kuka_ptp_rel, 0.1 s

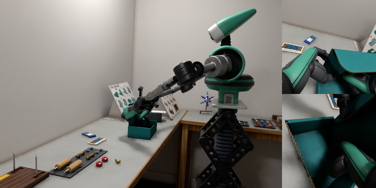R joints 54 16 -79 76 41 -61 32, 480 20 823, -18 -15 -97, 84 50 -23, 42, tips 15 18 124, 24 74 125, 7 75 125, -10 40 66, -21 39 60. L joints 80 54 -112 92 81 -6 73, 537 125 930, 1 -79 -61, -97 -15 18, 44, tips 15 -16 125, 23 -74 126, 6 -75 126, -10 -41 66, -21 -39 60. Torso joints 355. Base. Camera 128 1681 1292, 22 -97 -14, -97 -23 5

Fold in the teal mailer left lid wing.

R: PTP_REL {A1 0.08, A2 0.09, A3 0.04, A4 0.25, A5 0.00, A6 -0.17, A7 0.07}
R: GRIP(54.2)
R: SET_index({index_x 0.0, index_y -1.0, index_z 0.4})
L: PTP_REL {A1 -1.08, A2 0.41, A3 1.72, A4 0.12, A5 -0.52, A6 -0.84, A7 -0.25}
L: GRIP(36.9)
L: SET_thumb({thumb_x -0.4, thumb_y 2.6, thumb_z -0.2})
L: SET_index({index_x 0.0, index_y 2.1, index_z 0.0})
L: SET_middle({middle_x 0.0, middle_y 2.8, middle_z 0.0})
SET_torso({t1 -1.0})
